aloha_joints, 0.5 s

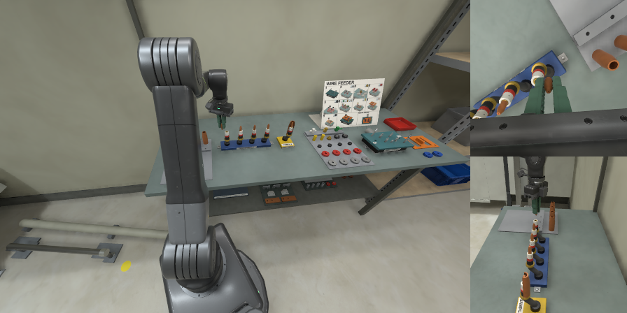R joints 27 38 66 0 76 -155, 531 -318 166, 0 0 -100, 79 61 0, 11. Torso joints 431. Base. Camera -98 -41 620, 62 -35 -70, -49 -87 0
[0.478, 0.665, 1.147, 0.001, 1.329, -2.707, 0.10, 0.431, 0.000, 0.000, 0.000]

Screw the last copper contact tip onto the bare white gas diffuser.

[0.519, 0.682, 1.138, -0.003, 1.323, -2.920, 0.00, 0.431, 0.000, 0.000, 0.000]
